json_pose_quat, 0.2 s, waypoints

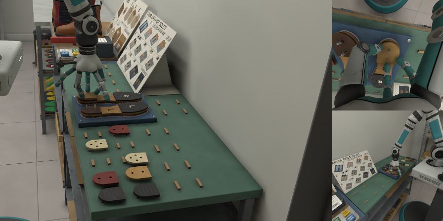R 393 150 60, 1 -1 -100, 60 80 0, 47, tips 0 -32 148, 111 -36 130, 19 25 148, -19 24 148, -112 -37 129. Base. Camera 393 -1233 641, 19 89 -42, 98 -18 8
{"arm": {"position": [0.393, 0.150, 0.060], "rotation": [0.005, 0.316, 0.949, -0.004], "gripper": 0.047, "thumb": [0.000, -0.032, 0.148], "index": [0.111, -0.036, 0.130], "middle": [0.019, 0.025, 0.148], "ring": [-0.019, 0.024, 0.148], "little": [-0.112, -0.037, 0.129]}, "base": [0.000, 0.000, 0.000]}

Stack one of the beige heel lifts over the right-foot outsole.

{"arm": {"gripper": 0.045, "index": [0.112, -0.036, 0.130], "ring": [-0.019, 0.025, 0.148], "little": [-0.113, -0.037, 0.129]}, "base": [0.000, -0.001, 0.000]}
